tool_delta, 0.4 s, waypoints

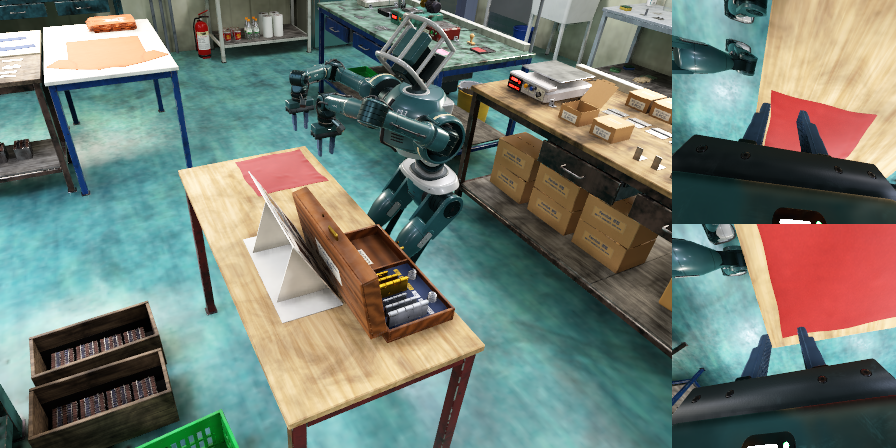R -131 918 1982, 2 100 -3, -89 1 -45, 38. L -20 915 1751, -1 100 3, -90 0 -44, 38. Base. Camera 1066, 1 58 81, 100 -2 0

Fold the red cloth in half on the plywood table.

R500500500 L500500500 B501468500
